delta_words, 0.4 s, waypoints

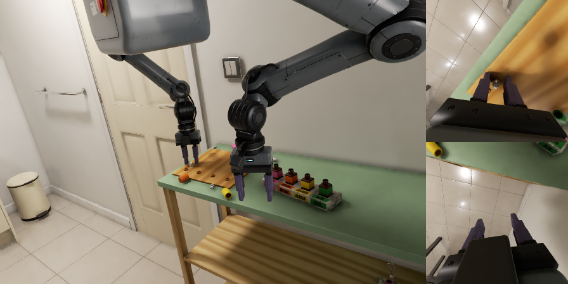R 48 415 678, 0 100 0, 97 0 -26, 60. L -163 511 1154, -2 99 -12, 99 0 -14, 31. Base. Camera 538, -5 36 93, 99 14 0

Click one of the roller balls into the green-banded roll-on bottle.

L down 3 tipaway 0 close 31 B500500500
